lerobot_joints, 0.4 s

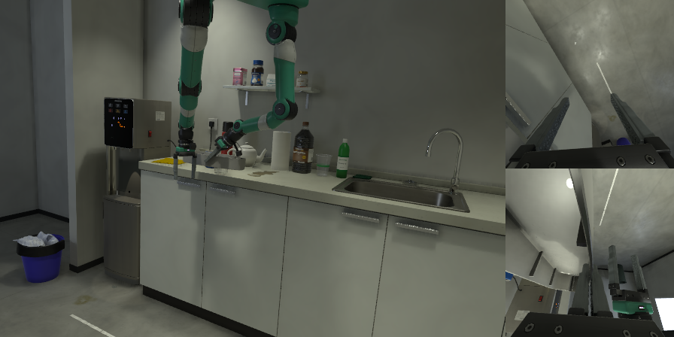R joints -15 -15 91 14 -32 -19, 323 -79 996, 64 31 -71, -43 90 1, 3. L joints -26 34 20 0 -55 26, 334 37 922, 0 0 -100, 0 100 0, 80. Torso joints 563. Base. Camera -1050 805 1242, 75 -64 -17, -64 -77 6
{"right_j1.pos": -15.3, "right_j2.pos": -14.8, "right_j3.pos": 90.6, "right_j4.pos": 14.2, "right_j5.pos": -31.9, "right_j6.pos": -19.0, "right_grip.pos": 4, "left_j1.pos": -26.0, "left_j2.pos": 34.4, "left_j3.pos": 20.4, "left_j4.pos": -0.1, "left_j5.pos": -54.9, "left_j6.pos": 26.0, "left_grip.pos": 100, "t1.pos": 563.0, "forward.pos": 0.0, "left.pos": 0.0, "turn_left.pos": 0.0}

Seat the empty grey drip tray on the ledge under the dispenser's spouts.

{"right_j1.pos": -15.3, "right_j2.pos": -14.8, "right_j3.pos": 90.7, "right_j4.pos": 13.9, "right_j5.pos": -31.9, "right_j6.pos": -18.9, "right_grip.pos": 0, "left_j1.pos": -25.9, "left_j2.pos": 34.5, "left_j3.pos": 20.2, "left_j4.pos": 0.0, "left_j5.pos": -54.8, "left_j6.pos": 25.9, "left_grip.pos": 100, "t1.pos": 563.0, "forward.pos": 98.9, "left.pos": 43.7, "turn_left.pos": 0.0}
